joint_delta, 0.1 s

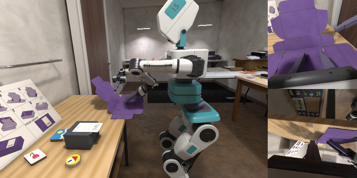R joints 67 49 -73 61 140 -70 91, 579 -200 864, 13 88 -46, -99 13 -3, 0. L joints 93 -8 -122 110 32 -96 132, 466 -49 819, 86 0 -51, 0 -100 0, 61. Torso joints 281. Base. Camera 295 1005 1206, 9 -96 -27, -100 -8 -4

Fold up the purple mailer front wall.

R465524525526515471422540 L493507498495511523493500 T499 B500500500
